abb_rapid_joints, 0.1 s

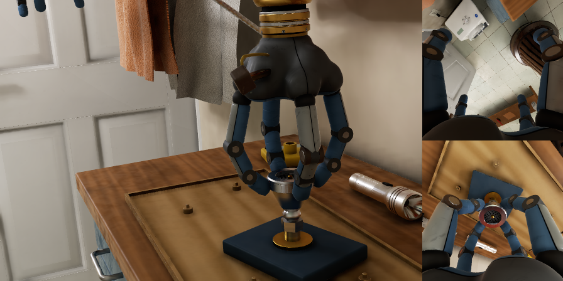R joints 43 93 -107 91 93 -73 -43, 739 -251 118, 0 0 -100, -2 100 0, 52, tips 0 -36 179, 36 0 178, 0 36 178, -36 0 179. L joints -29 104 75 140 -107 -92 -7, 383 452 349, 7 -4 -100, 27 -96 5, 195, tips 0 110 179, 110 0 179, 0 -110 179, -110 0 179. Torso joints 391. Camera 519 -906 355, 18 95 -26, 98 -20 -7
T_ROB_R: MoveAbsJ [42.5,93.4,-106.9,91.3,92.8,-73.2,-43.4], vmax, fine, tool0;
T_ROB_R: g_MoveTo 52.2;
T_ROB_R: Set_thumb [0.0,-35.8,179.0];
T_ROB_R: Set_index [36.0,-0.4,178.5];
T_ROB_R: Set_middle [-0.1,36.0,178.4];
T_ROB_R: Set_ring [-35.9,0.5,178.7];
T_ROB_L: MoveAbsJ [-29.0,103.8,75.0,139.7,-107.3,-92.4,-6.6], vmax, fine, tool0;
T_ROB_L: g_MoveTo 195.4;
T_ROB_L: Set_thumb [0.0,109.8,178.8];
T_ROB_L: Set_index [109.8,0.0,178.8];
T_ROB_L: Set_middle [0.0,-109.9,178.8];
T_ROB_L: Set_ring [-109.9,0.1,178.8];
Set_torso [390.5];

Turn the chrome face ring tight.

T_ROB_R: MoveAbsJ [42.4,93.7,-107.1,91.3,93.3,-72.9,-19.5], vmax, fine, tool0;
T_ROB_R: g_MoveTo 37.6;
T_ROB_R: Set_thumb [0.0,-22.2,173.0];
T_ROB_R: Set_index [18.3,-0.1,170.5];
T_ROB_R: Set_middle [0.2,18.8,171.0];
T_ROB_R: Set_ring [-17.0,-0.1,170.6];
T_ROB_L: MoveAbsJ [-28.9,103.7,75.1,139.7,-107.2,-92.4,-6.6], vmax, fine, tool0;
